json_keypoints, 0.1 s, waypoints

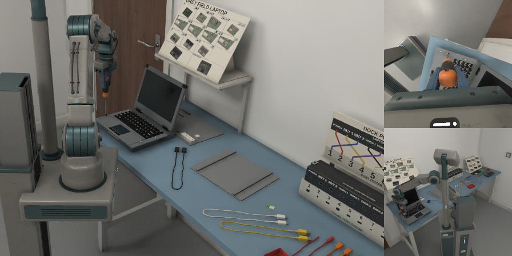R 95 554 203, -2 2 -100, 51 86 0, 31. Base. Camera 261 -1290 1013, 11 87 -48, 99 -9 8
{"arm": {"points": [97.3, 551.8, 322.6, 81.7, 531.7, 202.6, 108.0, 575.8, 202.7]}, "base": [0.0, 0.0, 0.000]}

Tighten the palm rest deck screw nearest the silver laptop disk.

{"arm": {"points": [96.1, 554.7, 330.6, 91.2, 535.0, 210.5, 97.2, 576.3, 210.7]}}
